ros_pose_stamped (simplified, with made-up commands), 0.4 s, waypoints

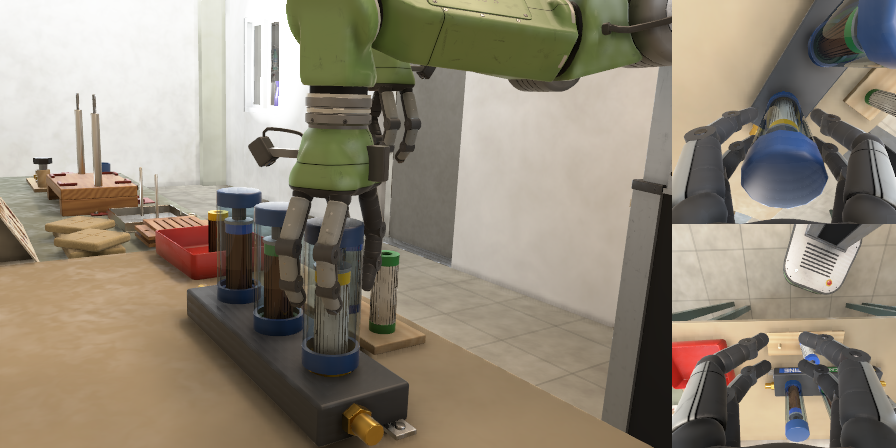R 365 -147 223, 0 0 -100, -34 94 0, 33, tips 18 -24 146, 18 24 146, -18 24 146, -18 -24 147. L 499 173 125, -1 0 -100, -61 -79 0, 58, tips 19 37 147, 18 -37 146, -18 -37 147, -18 37 147. Base. Camera 617 707 300, -21 -95 -21, -98 21 3
right_pose: {position: {x: 0.3646, y: -0.1469, z: 0.2231}, orientation: {x: 0.171, y: -0.985, z: 0.000, w: 0.002}}
right_gripper: {position: 0.0326}
right_thumb: {thumb_x: 0.0181, thumb_y: -0.0242, thumb_z: 0.1463}
right_index: {index_x: 0.0184, index_y: 0.0244, index_z: 0.1465}
right_middle: {middle_x: -0.0184, middle_y: 0.0244, middle_z: 0.1462}
right_ring: {ring_x: -0.0184, ring_y: -0.0238, ring_z: 0.1465}
left_pose: {position: {x: 0.4992, y: 0.1728, z: 0.1248}, orientation: {x: 0.947, y: -0.323, z: -0.004, w: 0.001}}
left_gripper: {position: 0.0577}
left_thumb: {thumb_x: 0.0185, thumb_y: 0.0368, thumb_z: 0.1467}
left_index: {index_x: 0.0184, index_y: -0.0369, index_z: 0.1464}
left_middle: {middle_x: -0.0184, middle_y: -0.0371, middle_z: 0.1465}
left_ring: {ring_x: -0.0184, ring_y: 0.0370, ring_z: 0.1466}
base: {forward: 0.0000, left: 0.0000, turn_left: 0.000}

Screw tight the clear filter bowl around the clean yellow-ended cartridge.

right_pose: {position: {x: 0.3646, y: -0.1467, z: 0.2231}, orientation: {x: 0.171, y: -0.985, z: 0.000, w: 0.002}}
right_gripper: {position: 0.0327}
right_thumb: {thumb_x: 0.0181, thumb_y: -0.0241, thumb_z: 0.1463}
right_index: {index_x: 0.0184, index_y: 0.0243, index_z: 0.1464}
right_middle: {middle_x: -0.0184, middle_y: 0.0246, middle_z: 0.1461}
right_ring: {ring_x: -0.0184, ring_y: -0.0237, ring_z: 0.1465}
left_pose: {position: {x: 0.4999, y: 0.1735, z: 0.1254}, orientation: {x: 0.995, y: -0.102, z: -0.001, w: 0.002}}
left_gripper: {position: 0.0453}
left_thumb: {thumb_x: 0.0185, thumb_y: 0.0278, thumb_z: 0.1467}
left_index: {index_x: 0.0184, index_y: -0.0289, index_z: 0.1464}
left_middle: {middle_x: -0.0184, middle_y: -0.0291, middle_z: 0.1465}
left_ring: {ring_x: -0.0184, ring_y: 0.0290, ring_z: 0.1466}
